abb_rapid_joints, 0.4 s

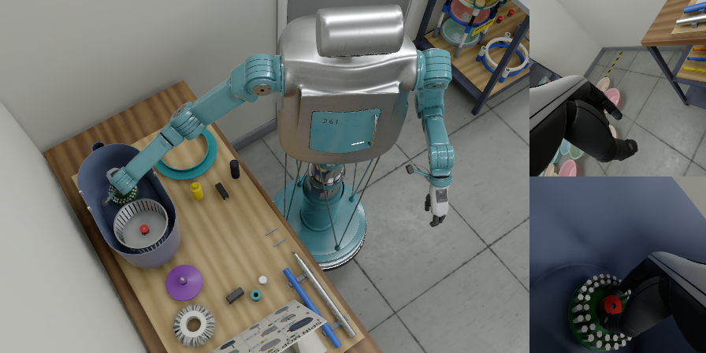R joints -1 47 27 44 10 -80 104, 126 -750 71, 4 3 -100, -83 -55 -5, 16, tips 14 25 124, 15 67 125, 7 44 66. L joints -19 14 3 138 6 -81 15, 320 280 188, 0 0 -100, -99 -13 0, 22, tips 15 -21 124, 15 -72 125, 6 -43 74. Torso joints 467. Base. Camera 979 -244 1775, -46 0 -89, 3 100 -2
T_ROB_R: MoveAbsJ [-1.1,47.1,27.4,44.3,10.3,-79.6,104.1], vmax, fine, tool0;
T_ROB_R: g_MoveTo 15.7;
T_ROB_R: Set_thumb [14.0,24.6,124.4];
T_ROB_R: Set_index [15.4,66.9,125.5];
T_ROB_R: Set_middle [6.6,43.8,65.7];
T_ROB_L: MoveAbsJ [-18.9,14.2,3.1,138.1,5.8,-81.1,15.5], vmax, fine, tool0;
T_ROB_L: g_MoveTo 22.0;
T_ROB_L: Set_thumb [14.8,-20.8,124.2];
T_ROB_L: Set_index [15.1,-72.4,125.0];
T_ROB_L: Set_middle [6.1,-43.2,74.2];
Set_torso [466.6];
Set_base [0.0,0.0,0.0];

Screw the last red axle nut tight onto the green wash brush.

T_ROB_R: MoveAbsJ [-28.5,45.8,31.3,66.1,22.4,-56.1,75.5], vmax, fine, tool0;
T_ROB_R: g_MoveTo 17.0;
T_ROB_R: Set_thumb [13.5,24.3,124.2];
T_ROB_R: Set_index [15.4,68.0,125.5];
T_ROB_R: Set_middle [6.6,43.8,67.5];
T_ROB_L: MoveAbsJ [-18.8,14.2,3.1,138.2,5.8,-81.2,15.5], vmax, fine, tool0;
T_ROB_L: Set_thumb [14.6,-20.5,124.3];
T_ROB_L: Set_index [14.9,-72.6,125.0];
T_ROB_L: Set_middle [6.1,-42.9,74.1];
